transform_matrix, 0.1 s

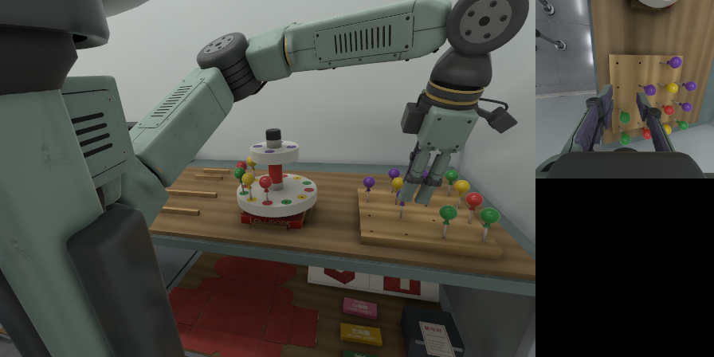R 447 -438 143, 29 7 -95, 95 -16 27, 38. Base. Camera 6 -255 335, 92 14 -38, 12 -99 -6
matrix: 0.130 0.949 0.288 0.447 0.985 -0.156 0.070 -0.438 0.111 0.275 -0.955 0.143; gripper: 0.038
base: 0.000 0.000 0.000

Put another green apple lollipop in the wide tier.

matrix: 0.132 0.953 0.272 0.442 0.986 -0.154 0.060 -0.494 0.099 0.261 -0.960 0.137
